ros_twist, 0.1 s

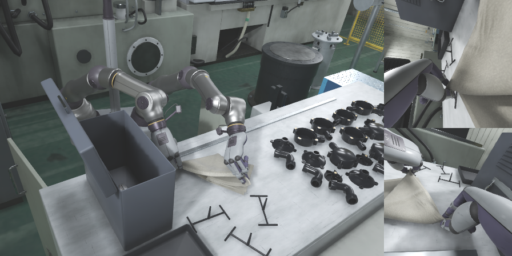R 657 163 28, 1 34 -94, 100 -5 -1, 0, tips 18 37 138, 23 54 138, 5 31 84, -11 27 72. L 782 359 47, 53 39 -76, -67 73 -9, 0, tips 18 -41 139, 23 -57 139, 6 -34 90, -11 -28 71. Camera 1432 -78 764, -77 28 -57, 29 95 8

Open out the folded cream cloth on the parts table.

right_twist: {linear: {x: -0.015, y: 0.003, z: 0.058}, angular: {x: -0.05, y: 0.11, z: 0.00}}
right_gripper: {position: 0.000}
right_thumb: {thumb_x: -0.010, thumb_y: -0.050, thumb_z: 0.020}
right_index: {index_x: 0.000, index_y: 0.050, index_z: 0.030}
right_middle: {middle_x: 0.000, middle_y: 0.000, middle_z: 0.000}
right_ring: {ring_x: 0.000, ring_y: 0.000, ring_z: 0.000}
left_twist: {linear: {x: -0.005, y: 0.001, z: 0.054}, angular: {x: -0.03, y: 0.09, z: -0.03}}
left_gripper: {position: 0.000}
left_thumb: {thumb_x: 0.000, thumb_y: 0.000, thumb_z: 0.000}
left_index: {index_x: 0.000, index_y: 0.000, index_z: 0.000}
left_middle: {middle_x: 0.000, middle_y: 0.000, middle_z: 0.000}
left_ring: {ring_x: 0.000, ring_y: 0.000, ring_z: 0.000}
